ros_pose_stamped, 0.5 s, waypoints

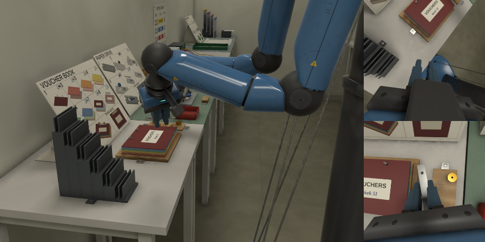R 463 -431 69, 50 2 -87, 4 -100 0, 17. L 445 -18 194, 0 -53 -85, -94 -28 18, 16. Base. Camera 415 933 533, -3 -94 -34, -100 3 0
right_pose: {position: {x: 0.4628, y: -0.4306, z: 0.0693}, orientation: {x: -0.966, y: -0.018, z: -0.257, w: 0.007}}
right_gripper: {position: 0.0172}
left_pose: {position: {x: 0.4453, y: -0.0176, z: 0.1942}, orientation: {x: 0.784, y: -0.555, z: 0.161, w: 0.226}}
left_gripper: {position: 0.0155}
base: {forward: 0.0000, left: 0.0000, turn_left: 0.000}

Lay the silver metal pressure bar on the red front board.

right_pose: {position: {x: 0.4984, y: -0.3649, z: 0.0810}, orientation: {x: -0.918, y: -0.301, z: -0.245, w: 0.081}}
right_gripper: {position: 0.0003}
left_pose: {position: {x: 0.4453, y: -0.0177, z: 0.1942}, orientation: {x: 0.784, y: -0.555, z: 0.161, w: 0.226}}
